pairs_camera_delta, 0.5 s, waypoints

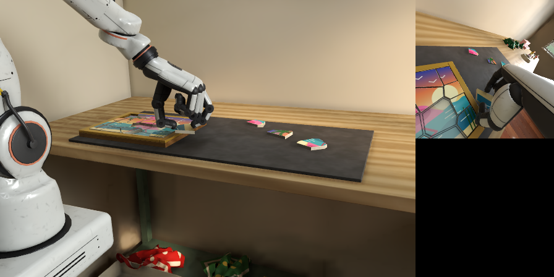R -60 -23 996, 4 95 30, 100 -6 5, 20, tips 24 38 154, 25 94 156, 9 64 89, -15 60 80, -31 60 72. Camera 309, -3 -96 -29

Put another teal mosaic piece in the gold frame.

position x=-35 y=+0 z=+10 rotation rx=+0.6 ry=+37.6 rz=+12.2 grip=-15 thumb thumb_x=+1 thumb_y=+9 thumb_z=-3 index index_x=+2 index_y=-9 index_z=-3 middle middle_x=+0 middle_y=+0 middle_z=+0 ring ring_x=+0 ring_y=+0 ring_z=+0 little little_x=+1 little_y=-1 little_z=+1
